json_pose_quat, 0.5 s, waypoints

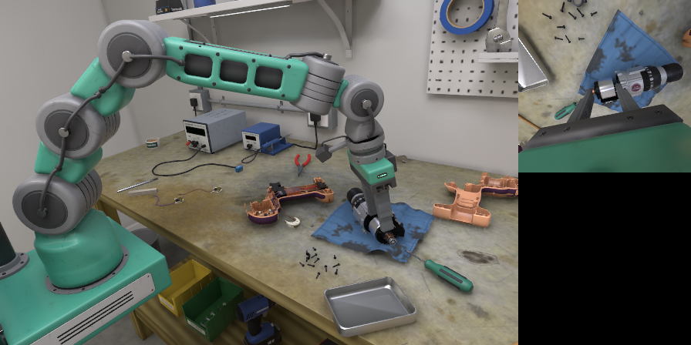R 512 -417 69, 18 -11 -98, 64 77 3, 50. Camera -74 -694 466, 63 67 -40, 69 -71 -11
{"arm": {"position": [0.512, -0.417, 0.069], "rotation": [0.103, 0.339, 0.935, -0.021], "gripper": 0.050}}

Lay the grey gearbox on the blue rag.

{"arm": {"position": [0.515, -0.416, 0.055], "rotation": [0.088, 0.347, 0.931, -0.071]}}
